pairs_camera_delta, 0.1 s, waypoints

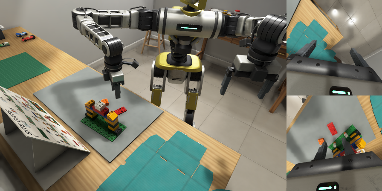R -119 -16 793, -4 75 66, 38 62 -69, 47. L 321 -9 595, -3 75 66, 99 11 -7, 110. Base. Camera 661, 3 -75 -66

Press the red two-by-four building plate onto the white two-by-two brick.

R: position x=+4 y=+20 z=+25 rotation rx=+0.3 ry=-5.1 rz=-4.6 | L: position x=+0 y=+0 z=+0 | base forward=+0 left=+0 turn_left=+0.0
